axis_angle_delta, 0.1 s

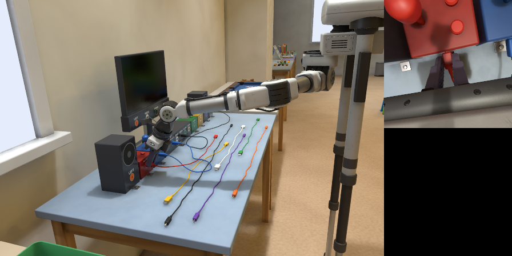R 830 419 55, 43 0 -90, 0 -100 -1, 16. Base. Camera 301 1341 500, 34 -89 -29, -94 -34 -6

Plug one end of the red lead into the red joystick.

position: -0.3 0.0 0.0; rotation: -0.62 0.78 -0.04 0.5; gripper: 2.8
base: 0.0 0.0 0.0
